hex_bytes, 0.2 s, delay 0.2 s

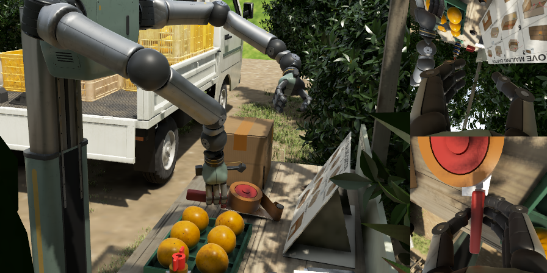R 47 612 1413, 5 94 35, 13 34 -93, 18, tips 0 -19 145, 23 18 145, 0 16 147, -23 13 146. L 297 337 1544, -8 48 -88, 99 17 0, 50, tips 0 35 145, 23 -33 147, 0 -33 147, -23 -33 146. Base. Camera 683, 1 28 96, 100 -3 0

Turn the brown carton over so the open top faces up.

7E67F98A06C38507C8FA38008008008008008008008008008008008008008008008008008009A1800800800800800800800800800800800800800800800
